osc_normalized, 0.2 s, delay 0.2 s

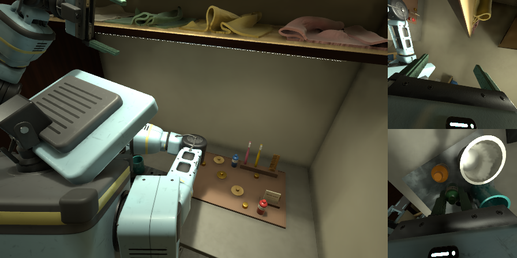R 428 -25 58, 0 1 -100, 81 -58 0, 29. L 355 -129 647, -22 -92 -32, -4 -31 95, 110. Base. Camera -203 -316 734, 82 -2 -57, 0 -100 3

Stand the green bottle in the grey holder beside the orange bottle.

[0.000, 0.000, 0.000, 0.000, 0.000, 0.000, 0.59, 0.000, 0.000, 0.000, 0.000, 0.000, 0.000, -1.00, 0.000, 0.000, 0.000]
